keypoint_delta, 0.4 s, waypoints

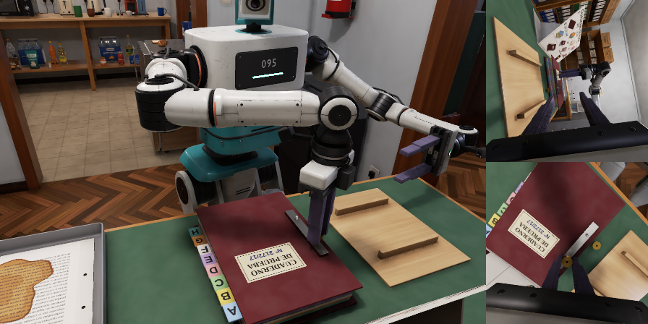R 159 449 541, 1 100 0, 60 0 80, 26. L 400 402 738, -85 5 -53, -5 -100 -2, 64. Base. Camera 536, 1 48 88, 100 -2 0

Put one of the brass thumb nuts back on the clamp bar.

R499510500497501515502501484 L500500500 B500500500
